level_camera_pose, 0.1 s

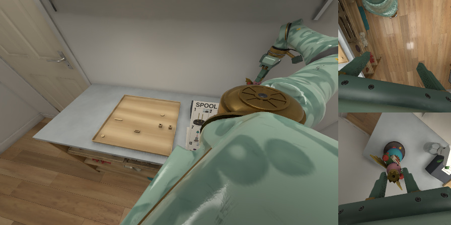R 496 332 549, 0 100 0, -80 0 -60, 37. L -396 223 -123, 0 100 0, -57 0 -82, 110. Base. Head -55 48. Camera 599, 0 74 67, 100 0 0
R624583387500600500420500440037 L401556219500600500443500418110 B500500500 E500500

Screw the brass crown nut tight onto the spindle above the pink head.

R624583387500600500458500409037
